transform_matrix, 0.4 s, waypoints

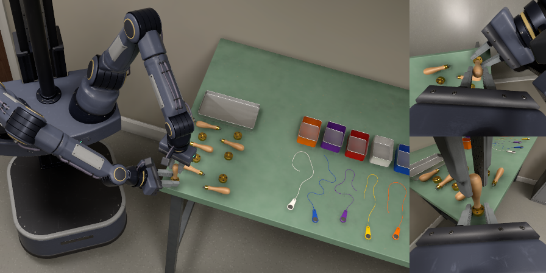R 442 338 18, -2 88 -47, 100 2 0, 29. L 441 344 85, 0 0 -100, -73 -68 0, 22. Camera 1443 -24 1693, -55 25 -80, 30 95 9
right matrix: -0.010 1.000 -0.016 0.442 0.467 0.019 0.884 0.338 0.884 0.001 -0.467 0.018; gripper: 0.029
left matrix: 0.684 -0.730 0.000 0.441 -0.730 -0.684 0.001 0.344 0.000 -0.001 -1.000 0.085; gripper: 0.022

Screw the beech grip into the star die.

right matrix: -0.010 1.000 -0.017 0.442 0.471 0.020 0.882 0.338 0.882 0.001 -0.471 0.017; gripper: 0.000
left matrix: -0.119 -0.993 0.001 0.441 -0.993 0.119 0.000 0.344 0.000 -0.001 -1.000 0.085; gripper: 0.000
